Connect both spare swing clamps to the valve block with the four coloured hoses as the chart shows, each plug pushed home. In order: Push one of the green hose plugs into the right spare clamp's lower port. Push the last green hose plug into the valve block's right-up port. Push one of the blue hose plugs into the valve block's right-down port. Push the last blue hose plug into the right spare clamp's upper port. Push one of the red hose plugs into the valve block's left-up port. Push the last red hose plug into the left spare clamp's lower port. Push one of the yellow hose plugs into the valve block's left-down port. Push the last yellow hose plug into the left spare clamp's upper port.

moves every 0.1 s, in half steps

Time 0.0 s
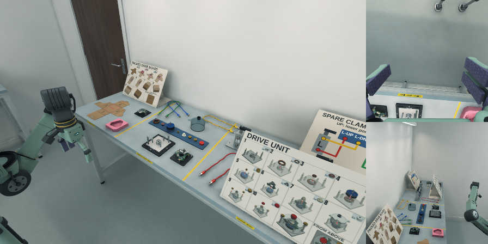C533 R402627381500600500414500551120e352609442

hold
R500496500
R500486500e500486500
R500474500e500472500
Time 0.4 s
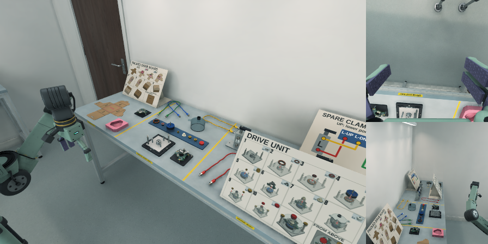C533 R402625381500600500414500551120e352609442

R500460500e500460500
R500450500e499456497
R500448500e501454496
R498454499e501456498
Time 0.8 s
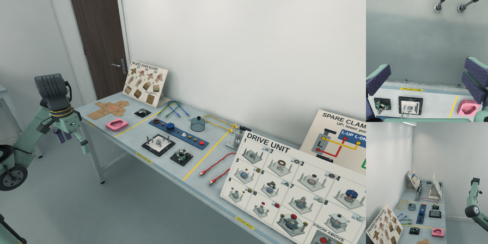C533 R402615381500600500414500551120e352600441

R500458500e500456500
R500458500e500456500
R500458500e500456500
R500456500e500456500
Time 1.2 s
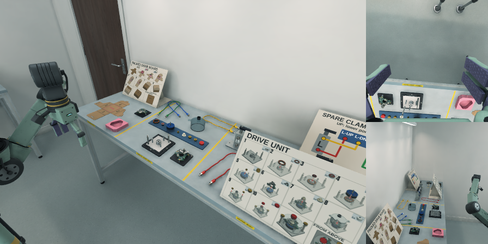C533 R402606381500600500414500551120e352591441

R500458500e500458500
R500456500e500458500
R500460500e500458500
R500460500e500458500
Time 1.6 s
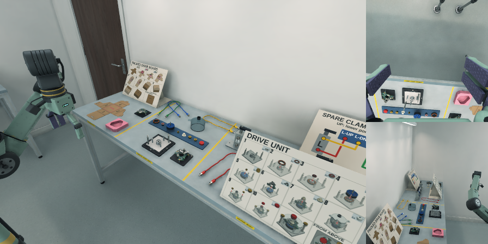C533 R402598381500600500414500551120e352582441

R500460500e500458500
R500456500e500458500
R500462500e502460501
R500472500e501466506
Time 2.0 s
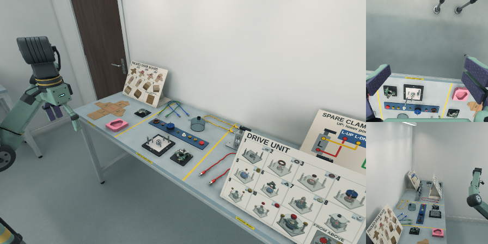C533 R402589381500600500414500551120e352574441

Re499480504
hold
hold
hold
hold
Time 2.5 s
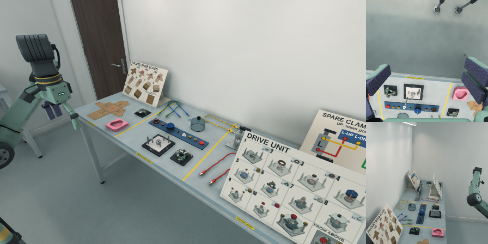C533 R402589381500600500414500551120e351571442

hold
B501499500
B502496500
B503493500
B505490500
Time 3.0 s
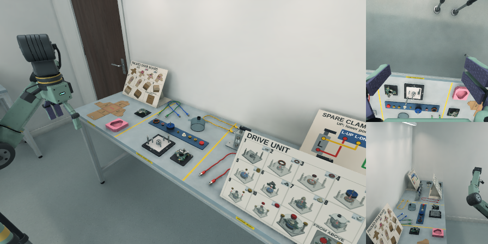C533 R403589381500600500414500551120e353571442

B507488500
B509485500
B510482500
B511478500
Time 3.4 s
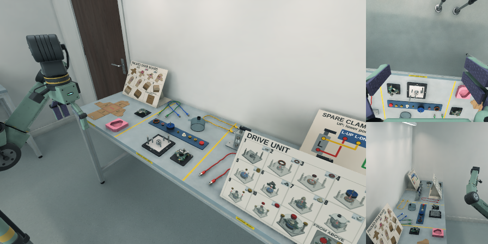C533 R410589381500600500414500551120e360571442

B512475500
B514474500
B515472500
B517469500
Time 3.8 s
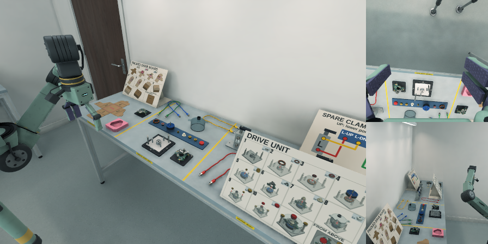C533 R422589380500600500414500551120e372571441

B518466501
B519464501
B520462500
B521461500
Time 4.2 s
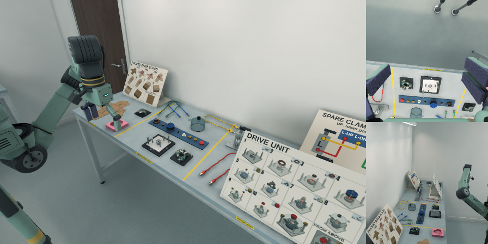C533 R438589379500600500414500550120e388571440

B522459500
B523457500
B524456500
B524455500
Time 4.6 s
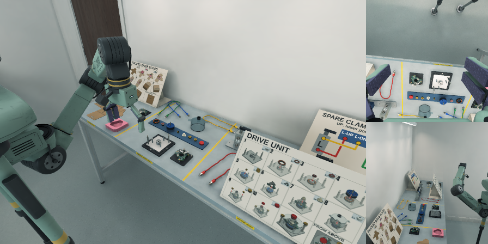C533 R458589379500600500414500550120e408571440

B524454501
B525453500
B525453500
B526452500
